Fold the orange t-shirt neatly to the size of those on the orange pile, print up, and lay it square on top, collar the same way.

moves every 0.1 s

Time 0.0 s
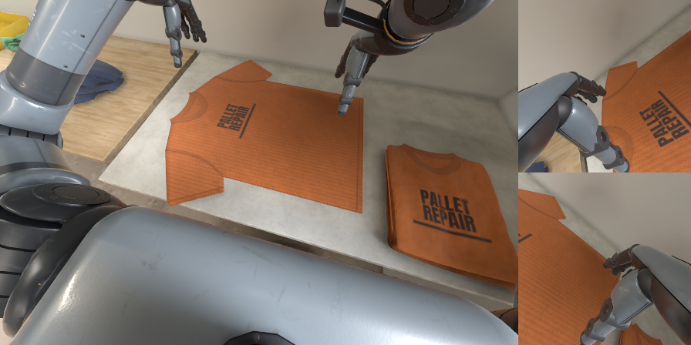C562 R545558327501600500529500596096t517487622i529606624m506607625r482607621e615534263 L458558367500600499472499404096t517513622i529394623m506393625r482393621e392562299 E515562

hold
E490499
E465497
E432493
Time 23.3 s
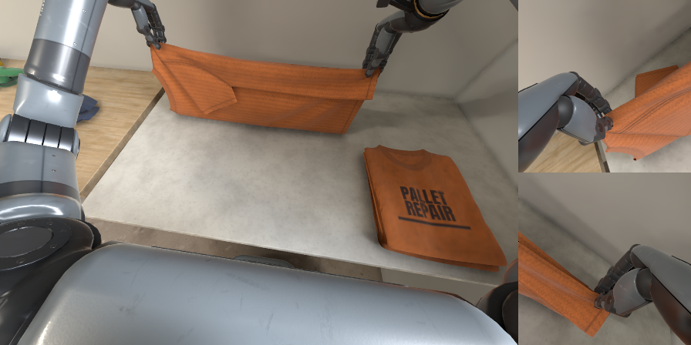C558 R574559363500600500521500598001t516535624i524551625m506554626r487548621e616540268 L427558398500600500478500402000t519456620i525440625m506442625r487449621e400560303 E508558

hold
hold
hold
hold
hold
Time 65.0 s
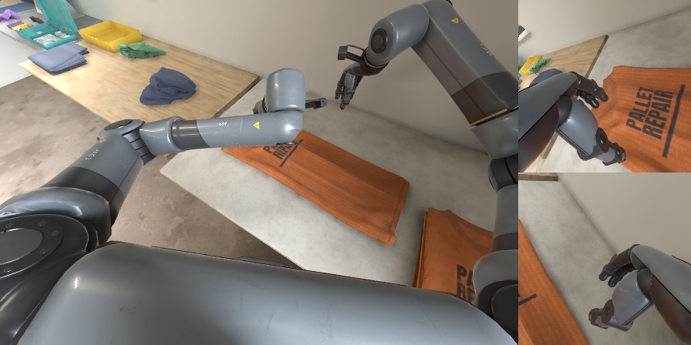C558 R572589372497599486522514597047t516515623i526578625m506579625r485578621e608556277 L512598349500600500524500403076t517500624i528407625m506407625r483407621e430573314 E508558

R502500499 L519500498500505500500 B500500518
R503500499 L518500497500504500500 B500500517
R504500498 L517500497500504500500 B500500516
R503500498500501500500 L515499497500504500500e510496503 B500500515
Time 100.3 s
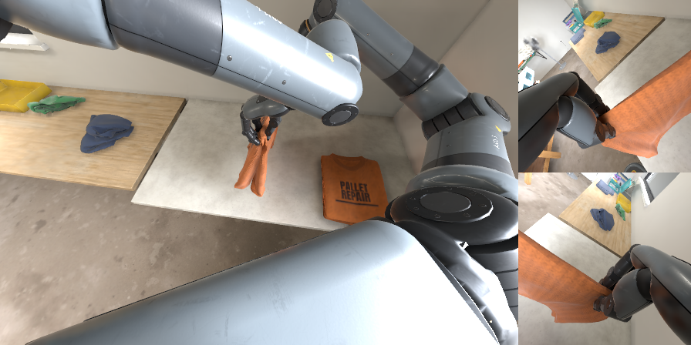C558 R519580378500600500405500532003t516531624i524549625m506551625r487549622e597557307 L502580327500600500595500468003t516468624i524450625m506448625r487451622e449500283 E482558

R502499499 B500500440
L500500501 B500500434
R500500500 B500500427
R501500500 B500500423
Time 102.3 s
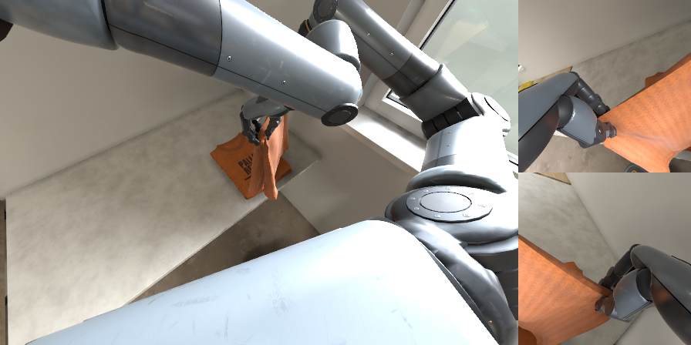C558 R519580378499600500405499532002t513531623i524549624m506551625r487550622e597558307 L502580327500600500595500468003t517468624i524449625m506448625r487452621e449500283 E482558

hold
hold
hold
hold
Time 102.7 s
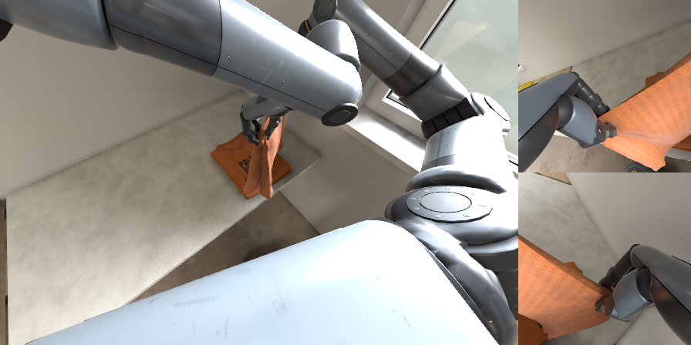C558 R518580378499600500405499532002t513531623i524549624m506551625r487550622e597558307 L502580327500600500595500468003t517468624i524449625m506448625r487452621e449500283 E482558

hold
hold
hold
hold
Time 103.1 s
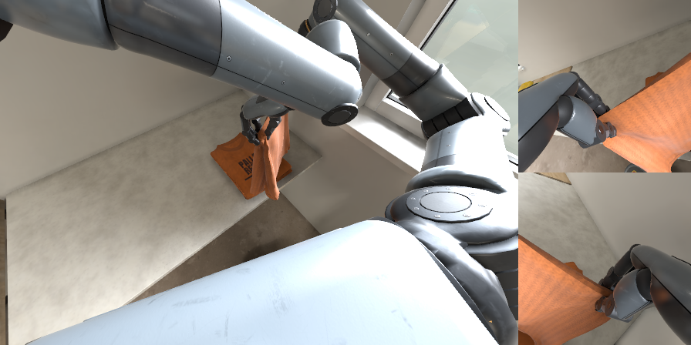C558 R519580378499600500405499532002t513531623i524549624m506551625r487550622e597558307 L502580327500600500595500468003t517468624i524449625m506448625r487452621e449500283 E482558

hold
hold
hold
hold
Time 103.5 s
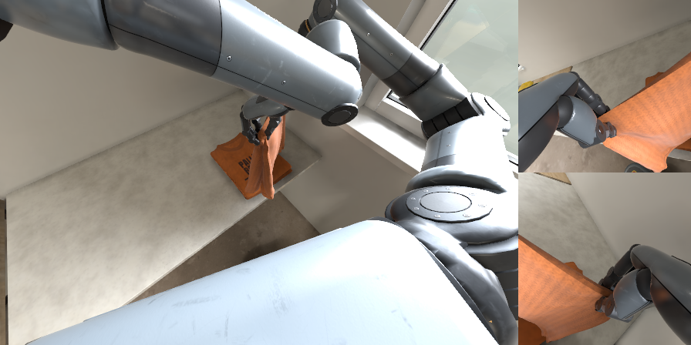C558 R519580378499600500405499532002t513531623i524549624m506551625r487550622e597557307 L502580327500600500595500468003t517468624i524449625m506448625r487452621e449500283 E482558

hold
hold
hold
hold
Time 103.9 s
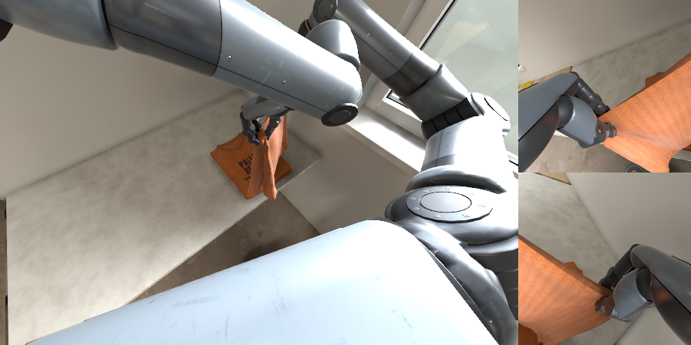C558 R519580378499600500405499532002t513531623i524549624m506551625r487550622e597557307 L502580327500600500595500468003t517468624i524449625m506448625r487452621e449500283 E482558

hold
hold
hold
hold
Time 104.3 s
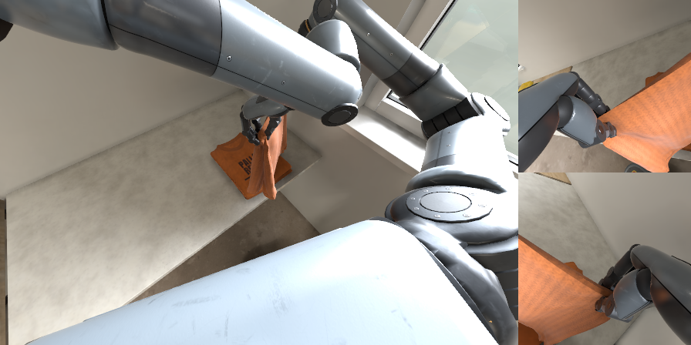C558 R519580378499600500405499532002t513531623i524549624m506551625r487550622e597557307 L502580327500600500595500468003t517468624i524449625m506448625r487452621e449500283 E482558

hold
hold
hold
hold
hold
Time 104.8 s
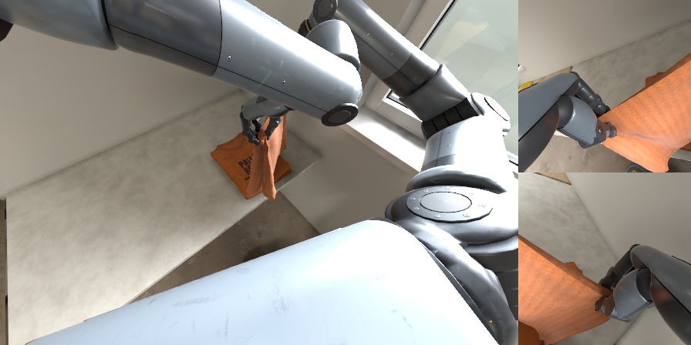C558 R519580378499600500405499532002t513531623i524549624m506551625r487550622e597558307 L502580327500600500595500468003t517468624i524449625m506448625r487452621e449500283 E482558

hold
hold
hold
R499500502 L497500502
R497500504500501500500 L494500505500501500500
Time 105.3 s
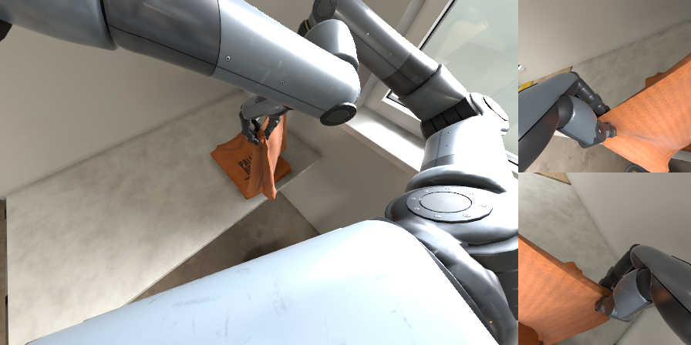C558 R518580379499600500405499532002t513531623i524549624m506551625r487550622e596558308 L501580328500600500595500468003t517468624i524449625m506448625r487452621e448500284 E482558

R496499506500502501500 L491500508500503501500
R495499507500503501500 L490500509500504501500
R495499508501504501500 L488500511501504501500
R495499509501505501500 L487500512501504501500
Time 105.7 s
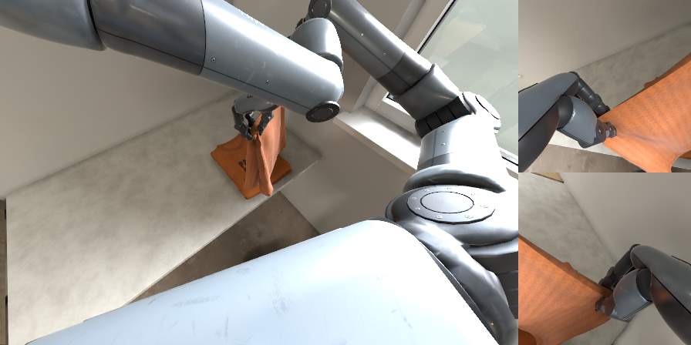C558 R516580382498600501407498537002t513531623i524549624m506551625r487550622e595558309 L496580332499600500593501463003t517468624i524449625m506448625r487452621e446500284 E482558

R494500510501505502500 L485499513501505501500
R493500512501505502500 L484499515501506502500
R492499513501506502500 L482500517501506502500
R491499514501506502500 L481500519501506502500
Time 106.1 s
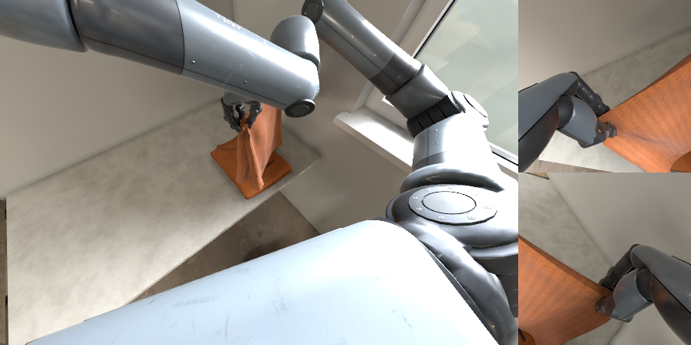C558 R513580388495600502411495544002t513531623i524549624m506551625r487550622e592559311 L489580340496600502589504455003t518468624i524449625m506448625r487452621e441501284 E482558

R490500514501507502500 L480500520501506502500
R490500515501507502500 L479499521502507502500e490499498
R490499516501507502500 L479500522502507502500
R489499516502507503500 L478499522502507503500
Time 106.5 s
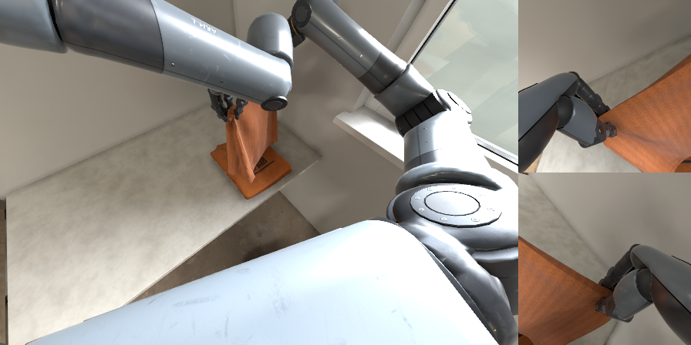C558 R509580395492600504416491553002t512531623i524549624m506551625r487550622e588560314 L481580349493600504584508447003t518468624i524449625m506448625r487452621e436501284 E482558

R488499516502507503500r501492496 L478500523502507503500
R488500517502507503500 L477500524502507503500
R487499518502507503500 L477500525502507502500
R486500517502506503500 L477499525503506502500e491502500
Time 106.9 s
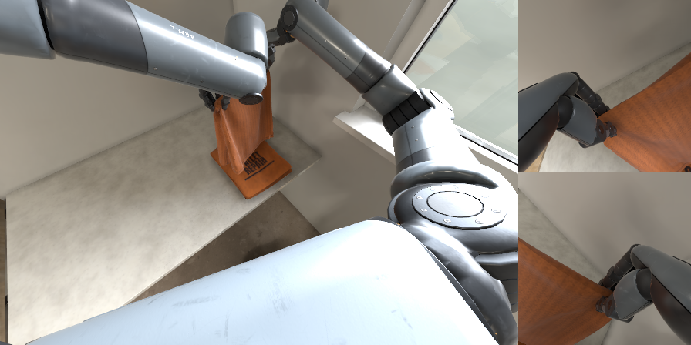C558 R504580403489599508422486561002t512531623i524549624m506551625r487548621e582561317 L471580360490599507578512439003t518468624i524449625m506448625r487452621e431503284 E482558

R487500517503506502500 L477499525503506503500e493502500
R487499518503506503500 L479500524503506503500e493505501
R487500517503506503500 L479501524503506503500e493506501
R487500517503506503500 L479501524503506503500
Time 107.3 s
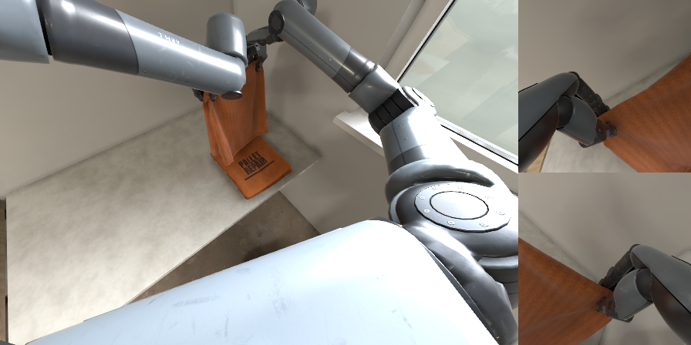C558 R499580410486598512427481566002t512532623i524549624m506551625r487548621e576562320 L463580370487598512573518434003t518467624i524449625m506448625r487452621e428505285 E482558

R487502517503506503500 L480501524503506503500
R486502516503505503500 L480502523503505502500
R486502516503505503500 L480502522503505502500
R488502515503504503500t510542479 L481502520503504503500
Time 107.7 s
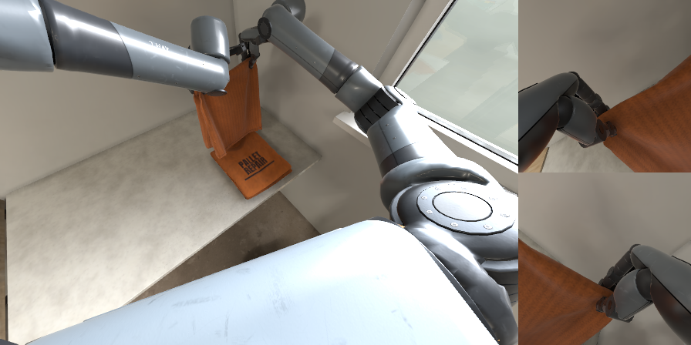C558 R493581418483597518434475571002t512532623i524549624m506552625r487548621e569563322 L453581382484597517566523428002t518467624i524448625m506448625r487452621e426509286 E482558

R488503514503504503500 L484502519503504503500e499506503
R489502513503504503500 L485502519503504502500t505457478e500505503
R490502512502504502500 L486502517503504502500
R491502512502503502500 L486503515503503502500
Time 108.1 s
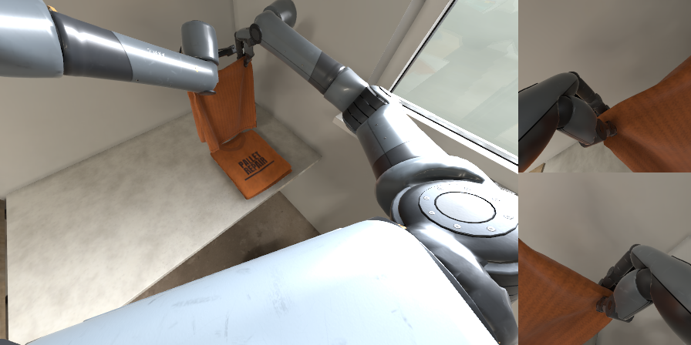C558 R488582424481596522439471574002t512532623i524549624m506552625r487548621e562563324 L447583390481596522561528426002t519467624i524448625m506448625r487452621e425512287 E482558

R490502510503503502500 L488502514503502502500
R492502509 L489502513503502502500
R493502508502502501500 L491501511502502501500
R494501507502502502500 L492501509502502501500
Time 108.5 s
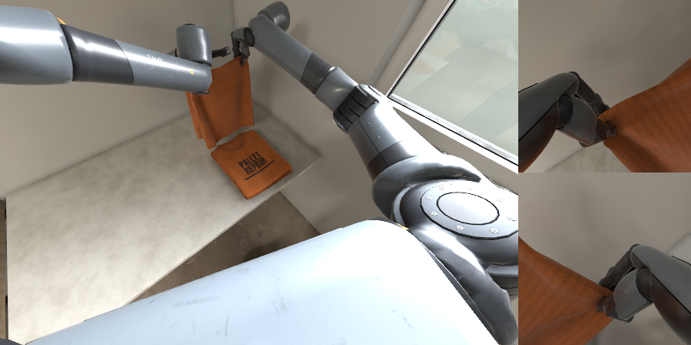C558 R485583429480594526442467574002t512532623i524549624m506552625r487548621e557563325 L442584396480595525558532425002t519467624i524448626m506448625r487452621e424515289 E482558

R495501506502502502500 L494501507502502501500
R497500505 L495501506
R498500502
hold
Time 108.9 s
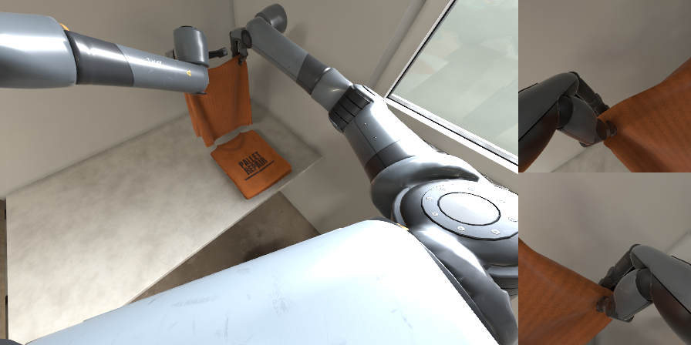C559 R483584431479594527443466575002t512532623i524549624m506552625r487548621e555563325 L441584398480594527557533425002t519467624i524448626m506448625r487452621e424517289 E482558

R500499499
hold
hold
hold
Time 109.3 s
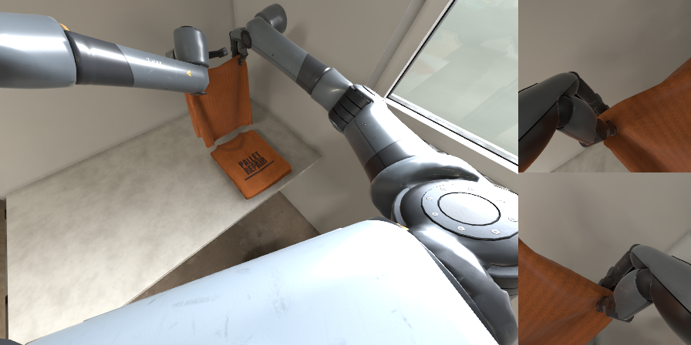C558 R483583431479594527443465575002t512532623i524549624m506552625r487548621e555563325 L441584398480594527557533425002t519467624i524448626m506448625r487452621e424517289 E482558

hold
hold
hold
hold
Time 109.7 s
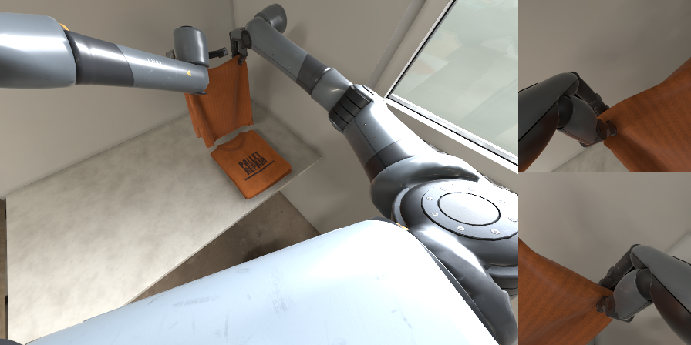C558 R483583431479594527443466575002t512532623i524549624m506552625r487548621e555563325 L441584398480594527557533425002t519467624i524448626m506448625r487452621e424517289 E482558

hold
hold
hold
hold
R500502500 L499502500
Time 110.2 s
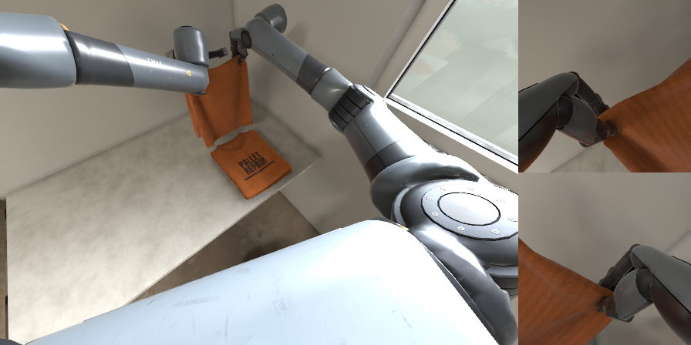C558 R483584431479594527443465575002t512532623i524549624m506552625r487548621e555563325 L441584398480594527557533425002t519467624i524448626m506448625r487452621e424517289 E482558

R499506501 L499506501
R499509501 L499509501
R499510502 L499510502
R499511501 L499510501e502504502
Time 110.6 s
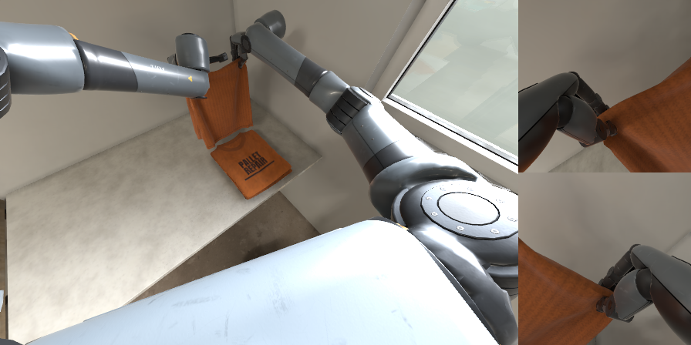C558 R483587431479594527443466575002t512532623i524549624m506552625r487548621e554564325 L440588399480594527557533425002t519467624i524448626m506448625r487452621e424519290 E482558

R498512500 L499511500e502504502
R499513500 L499512500e502506503
R500513500 L500514500e502507503
R501512500 L500514499
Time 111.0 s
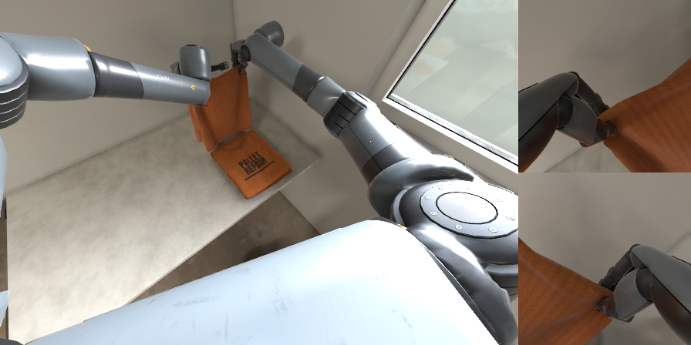C558 R483593432479594527443466575002t512532623i524549624m506552625r487548621e553566324 L440594399480594527557533425002t519467624i524448626m506448625r487452621e425522291 E482558

R502512498 L501513498
R504513494 L505512494501500501500
R508512489501500501500 L508512489
R513512486 L512512485
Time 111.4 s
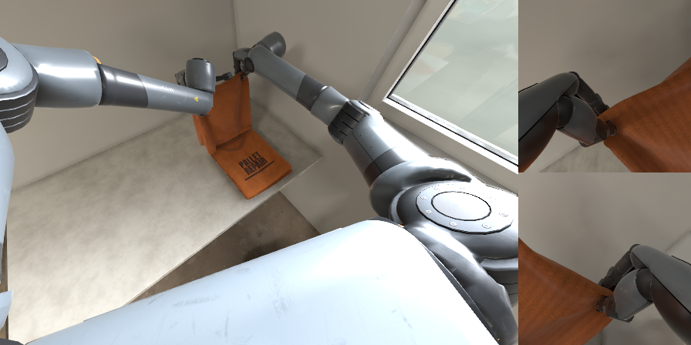C559 R485599428478594528443465574002t512532623i524549624m506552625r487548621e557570323 L442600396479594527557534425002t519466624i524448626m506448625r487452621e425524292 E482558

R515512483 L514512483501500501500
R515513482501500501500e527512490 L515513483e504498499
R514514483 L513515483
R513515484501500501500 L513515483501500501500
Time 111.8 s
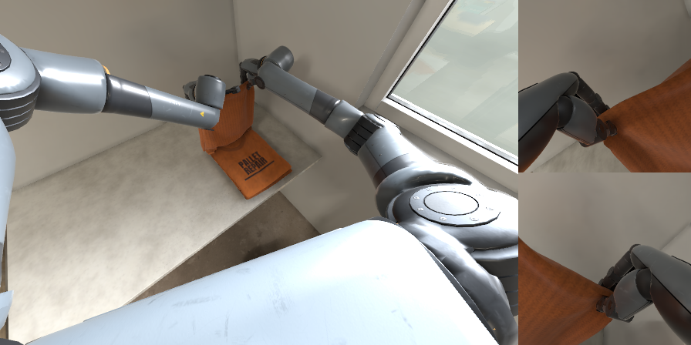C558 R491605421478593529444463574002t512532623i524549624m506552625r487548621e567576318 L448606389478593529556536426002t519466624i524447626m506448625r487452621e426523292 E482558

R512516484 L513516483
R513517484501500501500 L513517484
R513516484 L513516484501500501500
R514517484501500501500 L513517483
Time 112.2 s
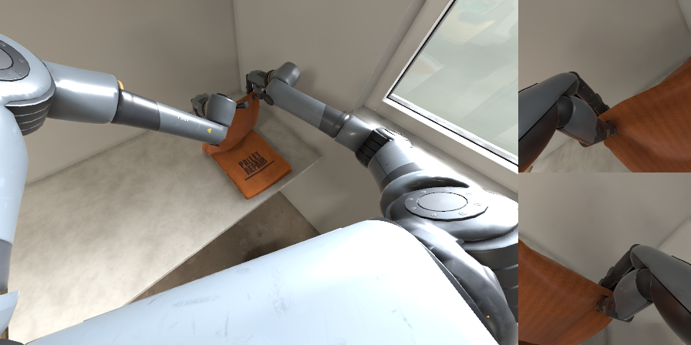C558 R496612414477592530444462573002t512532623i524549624m506552625r487548621e575582312 L453613382477593530556538426002t519466624i524447626m506448625r487452621e427526293 E482558

R513517483501500502500 L514517483501500501500e508505503
R514517483 L514518483501500501500e508506503
R514517484501500501500 L513517483502500502500e508509504
R514518484502500501500 L514518483e503516504
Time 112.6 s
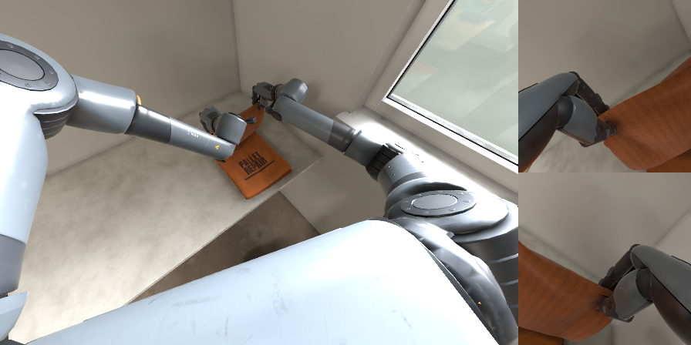C558 R501620407475591532445459573002t512532623i524549624m506552625r487548621e582587305 L459620374475591532555541427002t519466624i524447626m506448625r487452621e430529294 E482558

R514519483502501501500 L514518483501500501500e499519503
R513518483 L513519483501500501500
R513518484501500501500 L512518483502500501500
R514518485502500502500 L513518484502500501500e503518502
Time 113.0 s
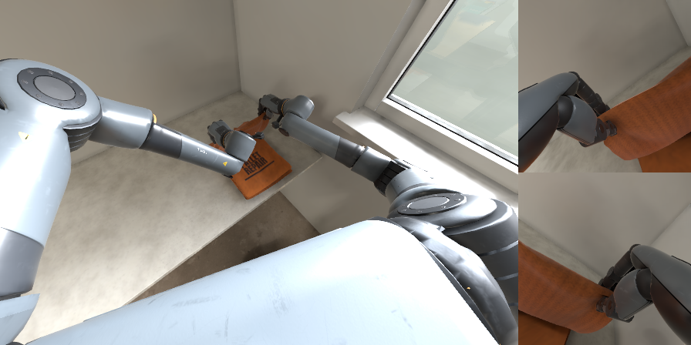C558 R507627401474590534446457572002t512532623i524549624m506552625r487548621e588592296 L464628368474591534555543428002t519466624i524447626m506448625r487452621e431536296 E482558

R513518484 L513518485501500501500e500523502
R512518485501500501500 L513517485501500502500e504522502
R511517485502500501500 L512517485
R512519485 L511518485501500501500e504521500
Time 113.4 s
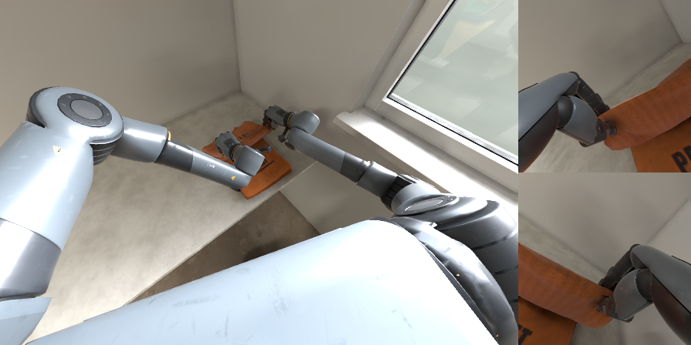C558 R512636393472589537446454571002t512532623i524549624m506552626r487548621e591597288 L470636360473589536554545429002t519466624i524447626m506448625r487452621e433545296 E482558

R512515487501500501500 L511515486502500501500e502523499
R511516487501500501500 L510516486502500501500e501527498
R510516487501500502500 L510516487e498528496
R509515488501500501500 L509515488501500501500e499528495
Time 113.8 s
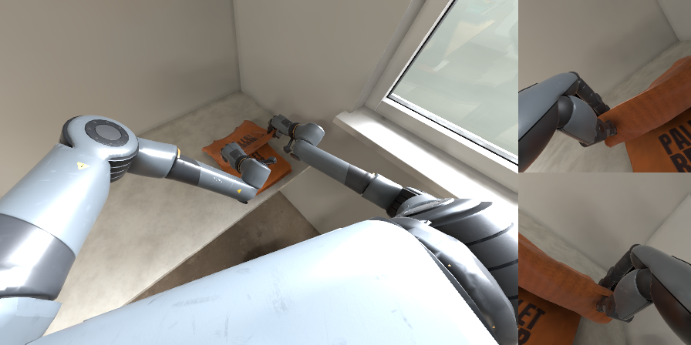C558 R517642387471588538447452570002t512532623i524549624m506552626r487548621e593600280 L474643355472588537554547430002t519466624i524447626m506448625r487452621e433556295 E482558

R509514489501500501500 L509514489e501526495
R509514489501500501500 L509513489502501501500e504521496
R509513490501500501500 L508513490e503520495
R508511491502500501500 L507512491501500501500e503521494
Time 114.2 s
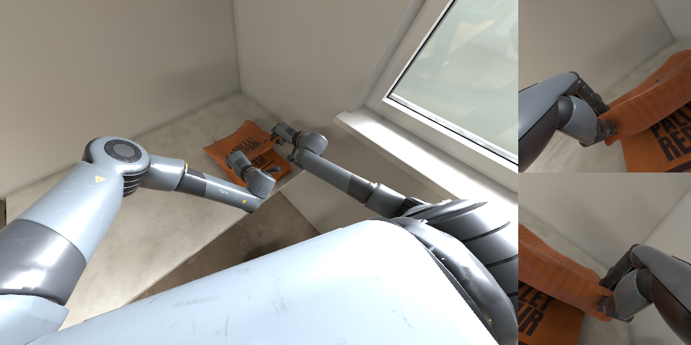C558 R520648383469587539448450569002t512532623i524549624m506552626r487548621e594602275 L478648350471587539553549431002t519466624i524447626m506448625r487452621e434566293 E482558

R507511491 L507511491e504517495
R506510492 L506510491501500501500
R506509493 L505509493
R505508494501500501500 L506508494
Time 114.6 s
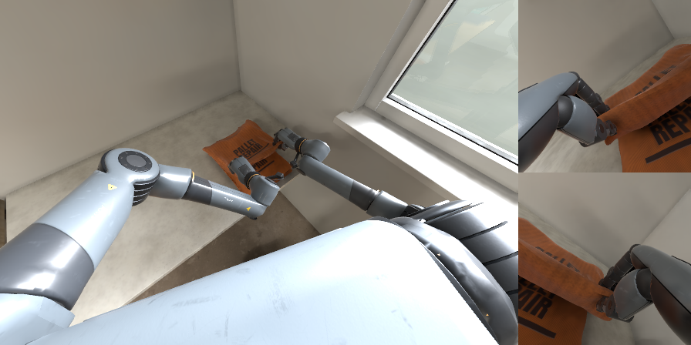C558 R523652380469586540448449569002t512532623i524549624m506552626r487548621e595603270 L480653347470586540552550431002t519466624i524447626m506448625r487452621e436572292 E482558

R505508495 L505507494501500500500
R504506495 L503506495
R503504496 L502504496
L501502498500500501500
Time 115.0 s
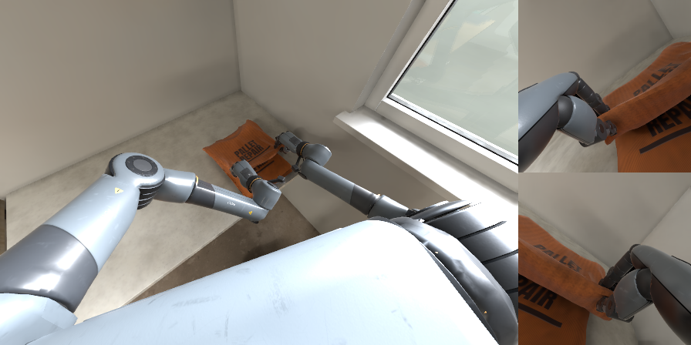C558 R524655378468586541448448568002t512532623i524549624m506552626r487548621e595604268 L482655345470586541552551432002t519466624i524447626m506448625r487452621e438574291 E482558

hold
R500500500
hold
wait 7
R501501498 L501501498
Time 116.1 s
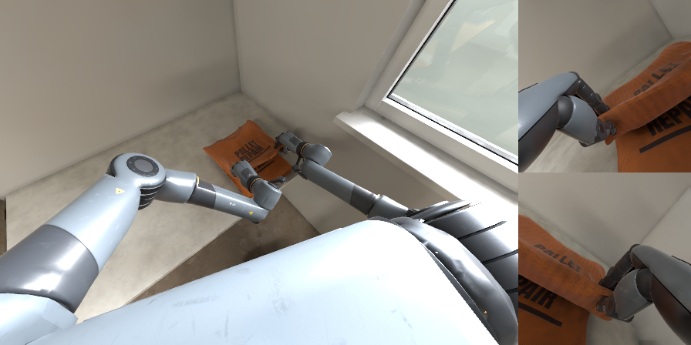C558 R524655378468586541448448568002t512532623i524549624m506552626r487548621e595604268 L482655345469586541552551432002t519466624i524447626m506448625r487452621e438574291 E482558

R502503497501500501500 L502503497e500507497
R503504496 L503504496501500500500e500511495
R504505495 L504505495501500501500e501512494
R505506494501500501500 L505506494501500501500
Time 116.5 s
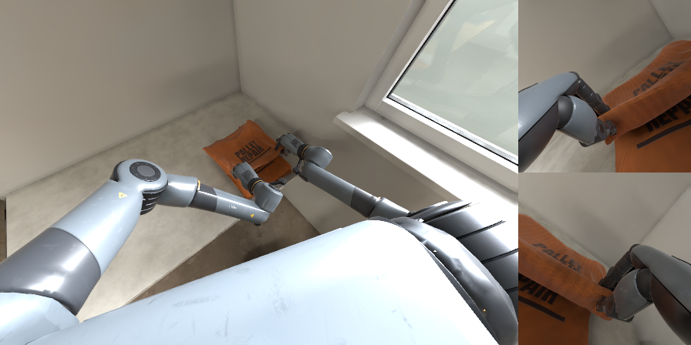C558 R525657376468585541448447568002t512532623i524549625m506552626r487548621e595604266 L483657344468585541552552432002t519466624i524447626m506448625r487452621e439578289 E482558

R506507493 L506507493501500501500
R506508492502501501500 L506508492502500501500
R507508492 L507508491e506512493
R507509491501500501500 L507508491501500501500e506514492
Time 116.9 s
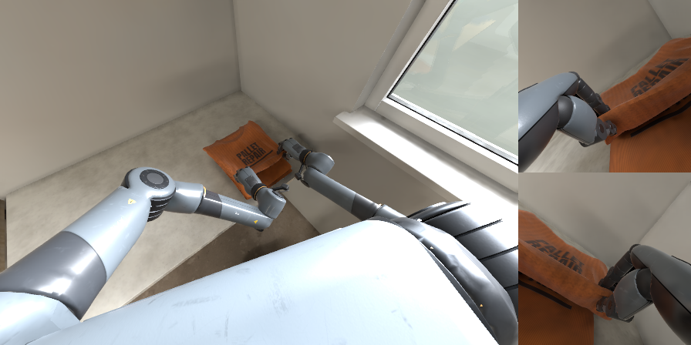C558 R527660373467584543450446567002t512532623i524549625m506552626r487548621e594606262 L485660340468584543551554433002t519466624i524447626m506447625r487452621e441583287 E482558

R507507491502500501500 L507508490501500501500e505514491
R508508490502500501500 L507508490502500501500e506514491
R508507491 L508507491502500501500e506513491
R508506491501500501500 L507506491e506512492
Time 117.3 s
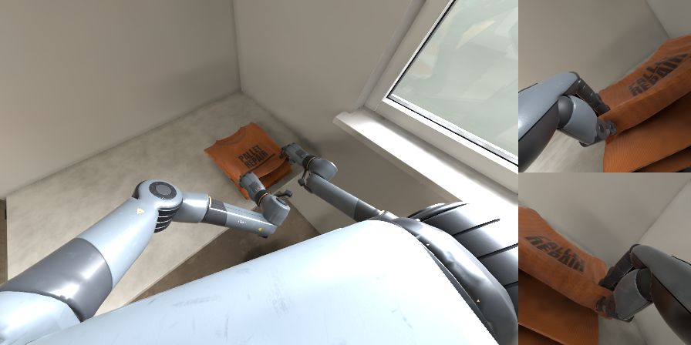C558 R531663369466583545450444566002t512532623i524549625m506552626r487548621e595606258 L488663337466583545550556434002t519466624i524447626m506447625r487452621e444589283 E482558

R507505492501500502500 L507505491501500501500e505511492
R506504493501500502500 L506504493501500502500e505510492
R505504494501500501500 L505504494e504510493
R504503495 L504503495501500501500e502508493
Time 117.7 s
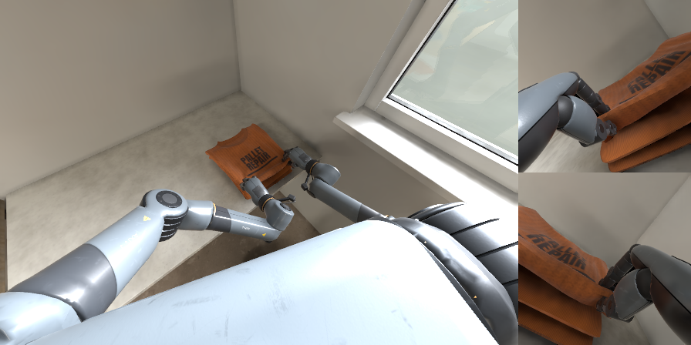C558 R533665366464581546451441565002t512532623i524549625m506552626r487548621e595606255 L491665333465582546549558435002t519466624i524447626m506447625r487452621e446593279 E482558

R503502496501500500500 L503502496e501507494
hold
R501501499
hold
L500501499
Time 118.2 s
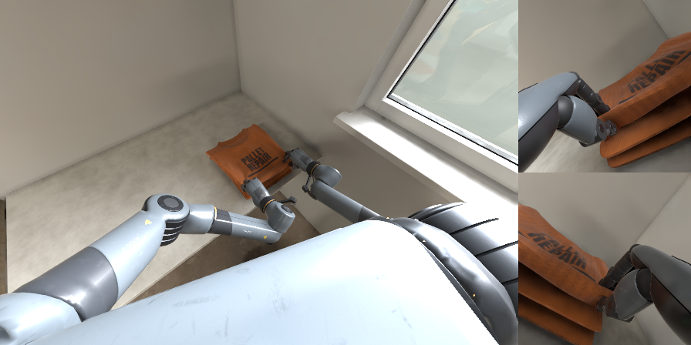C558 R534666365464581547451441564002t512532623i524549625m506552626r487548621e596606254 L492666332464581547549559436002t519466624i524447626m506447625r487452621e446595278 E482558

hold
hold
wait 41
R500499499t508531487i499486493m500494495r500502499 L500499499t502469486i499518492m500505496r499494501e497504496
R499499499t506505498i501509501m500513500r499516501 Lt499496497i501493500m500487499r498483501e496505495
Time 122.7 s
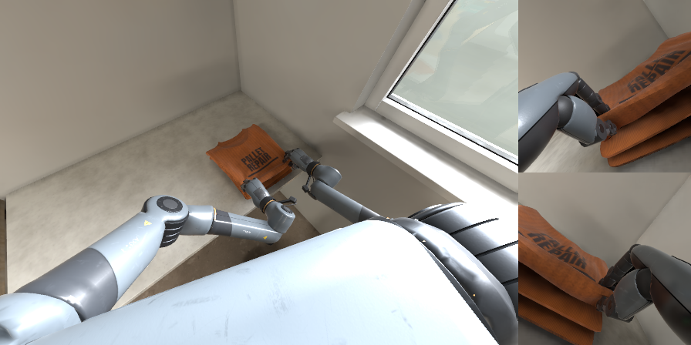C558 R534665365464581547451441564003t512532623i524550625m506552626r487549622e596606254 L492665332464581547549559436003t519466624i524446626m506447626r487450622e446595277 E482558

R499498499t505484501i502526501m500524500r498527501 L499499499t498518500i502478500m500479499r498472501
R499498499t505478501i503528500m500522500r497528499 L499498500t498524500i502474498m500475499r498474499e496504496
R500498499t502476501i502522498m500517499r498518498 L499498500t498527500i502476497m500482500e496505494
R499498499t500489500i501511499m500509499 L499499499t499512500i501489499e496505494
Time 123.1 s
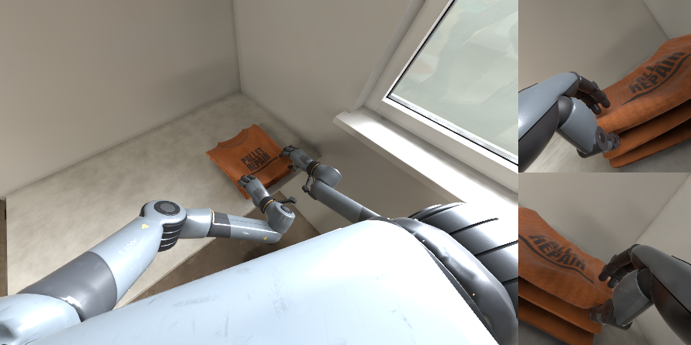C558 R533665365464580547451441564047t517515624i526579625m506578625r484580621e596606254 L491665332464581546549558435051t517487623i527419624m506420624r485420621e444598276 E482558

R500499499t500493499 L499499499t499508500i500498500m500498500r500497499e497504496
R500500499i500501500r500501500 Lt501500500e497502498
R500499499t500496500 L500498499t500498500
R500498499
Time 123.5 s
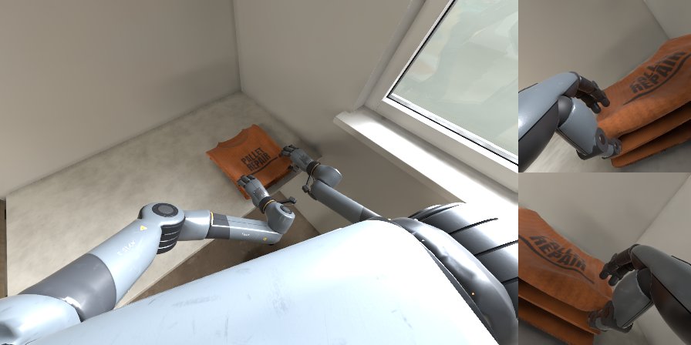C558 R533664364464581547451441564055t517510623i527581625m506581625r484581621e596605253 L491664331464581546549559435053t517489623i527419625m506419624r484419621e443598274 E482558

Rt499499500 L500498499
R500498499t500502500 L500498499t500499500
R500498499t500503500 L501498499
R501497499 L501498499
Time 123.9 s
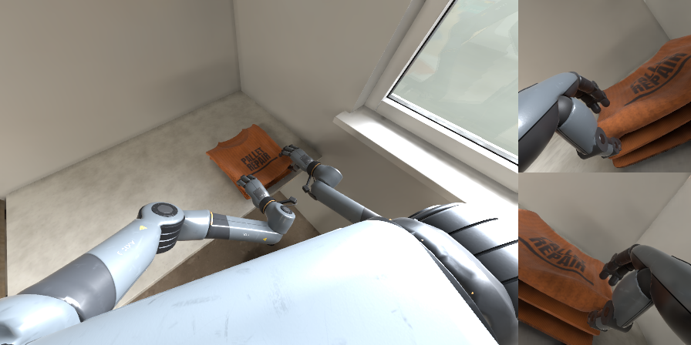C558 R533663364464581547451441564053t517511623i527581624m506581625r484581621e596605252 L491663331464581547549559435052t517488623i527419625m506419624r484419621e443598275 E482558

R501497499 L501498499
R502498498 L501498498
R503498496 L502497496
R504498494499500499500 L504498494499500499500
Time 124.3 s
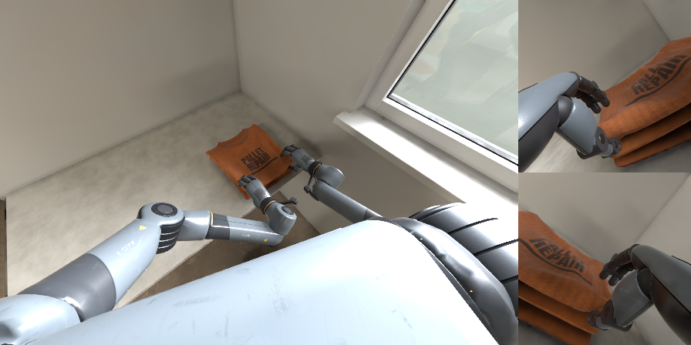C558 R535662363464581547451441564053t517512623i527581624m506581625r484581621e597604251 L492662330464581546549559435052t517488623i527419625m506419624r484419621e443598275 E482558

R505498492 L506498492
R507498491499500499500 L508498491499500499500
R508498490498500499500 L508497490499500499500
R508497490498500499500 L508497490498500498500e502498501
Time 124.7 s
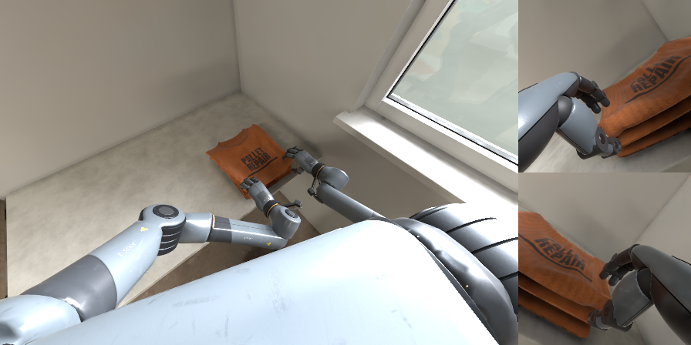C558 R538662359466583545450443566053t517512623i527581624m506581625r484581621e600602248 L495661326466583545550556434052t517488623i527419625m506419624r484419621e443599274 E482558

R507497491498500499500 L507497491498500498500e502496503
R506496493498500498500 L506497493498500498500e501497503
R505496495498500498500 L505496494498500498500
R503494496497499498500 L504494496497500498500
